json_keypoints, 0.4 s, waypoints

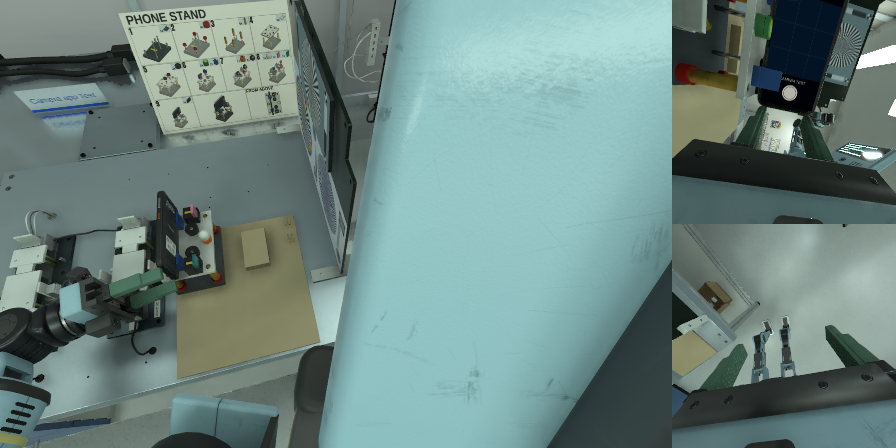R 393 -179 313, 0 0 -100, 0 -100 0, 110. L 286 448 135, 54 -84 -1, 0 -1 100, 48. Base. Camera 144 154 655, 50 3 -87, 12 -99 4
{"right": {"points": [393.6, -179.0, 432.9, 393.3, -114.0, 312.9, 393.1, -244.0, 312.9]}, "left": {"points": [220.7, 548.7, 135.9, 286.0, 447.6, 169.0, 285.9, 448.3, 100.7]}, "base": [0.0, 0.0, 0.000]}

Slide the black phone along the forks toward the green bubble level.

{"right": {"points": [393.7, -178.8, 433.0, 393.3, -113.9, 313.0, 393.1, -243.9, 313.0]}, "left": {"points": [188.6, 543.3, 147.0, 253.8, 442.2, 180.1, 253.7, 442.9, 111.8]}}
